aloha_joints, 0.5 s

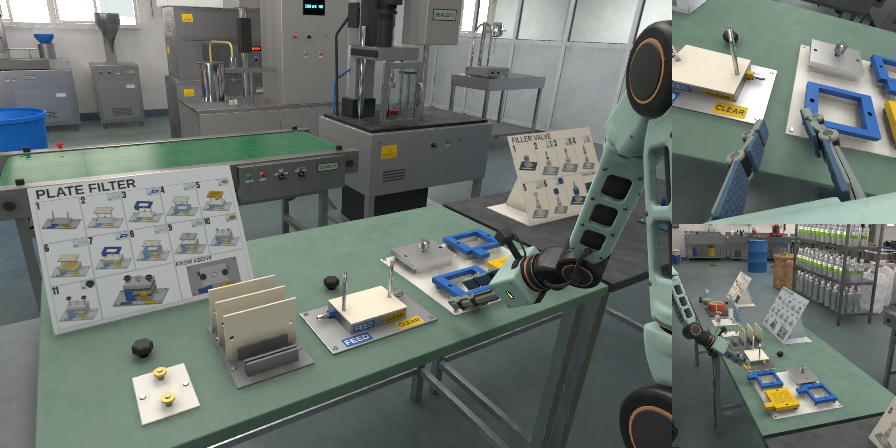R joints 16 16 -24 140 122 38 6, 489 -198 75, 78 -4 -62, 24 -91 35, 50. Torso joints 301. Base. Camera -54 510 577, 76 -52 -39, -56 -83 2
[0.276, 0.277, -0.413, 2.444, 2.132, 0.668, 0.100, 0.36, 0.301, 0.000, 0.000, 0.000]

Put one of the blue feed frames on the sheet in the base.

[0.335, 0.239, -0.397, 2.233, 1.333, 0.452, 1.273, 0.36, 0.301, 0.000, 0.000, 0.000]
